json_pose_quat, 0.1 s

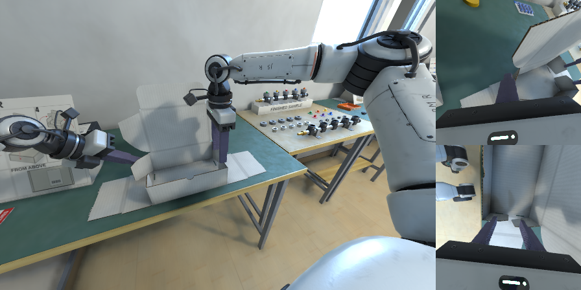R 487 -264 88, 1 -1 -100, 97 -24 1, 65. L 622 -12 65, 28 -63 -72, -43 -76 49, 0. Base. Head -32 33. Camera 143 -46 385, 71 -44 -55, -53 -85 0
{"right": {"position": [0.487, -0.264, 0.088], "rotation": [0.006, 0.786, 0.618, 0.003], "gripper": 0.065}, "left": {"position": [0.622, -0.012, 0.065], "rotation": [0.306, 0.913, -0.167, 0.210], "gripper": 0.000}, "base": [0.000, 0.000, 0.000], "head": [-0.554, 0.581]}

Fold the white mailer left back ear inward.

{"right": {"position": [0.488, -0.266, 0.073], "rotation": [-0.001, 0.785, 0.619, -0.001], "gripper": 0.066}, "left": {"position": [0.618, -0.012, 0.062], "rotation": [0.291, 0.919, -0.164, 0.208], "gripper": 0.001}}
